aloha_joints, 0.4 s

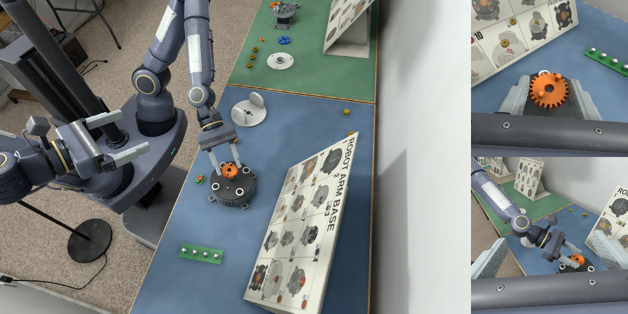R joints -10 -22 -11 114 49 66 96, 332 -126 379, 37 88 -28, 92 -39 -1, 110. L joints 18 29 44 128 28 -18 113, 469 1 123, 63 -57 -53, -67 -74 0, 50. Torso joints 467. Base. Camera 728 -330 813, -31 45 -84, 89 45 -9
[0.317, 0.503, 0.772, 2.232, 0.492, -0.316, 1.977, 0.46, -0.183, -0.383, -0.188, 1.991, 0.852, 1.152, 1.669, 1.00, 0.467, 0.000, 0.000, 0.000]

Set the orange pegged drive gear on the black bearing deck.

[0.334, 0.552, 0.780, 2.241, 0.457, -0.357, 1.976, 0.37, -0.183, -0.383, -0.188, 1.991, 0.852, 1.152, 1.669, 1.00, 0.467, 0.000, 0.000, 0.000]
